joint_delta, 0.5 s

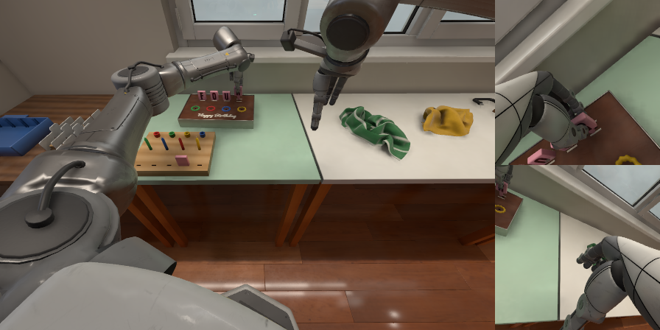R joints 106 37 -68 98 -105 93 -97, 560 54 247, 0 0 -100, 100 0 0, 104, tips 9 -10 133, 25 112 135, 7 113 135, -11 113 131. L joints 73 55 -64 64 60 -65 50, 852 433 102, -1 -1 -100, -94 -35 1, 7, tips 16 -38 134, 26 -61 135, 6 -61 135, -11 -47 60. Torso joints 570. Base. Camera 128 36 487, 60 29 -74, 43 -90 0

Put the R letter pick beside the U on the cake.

L507477493464485495519493t498485495i498508497m500507497r500500500 B500500500
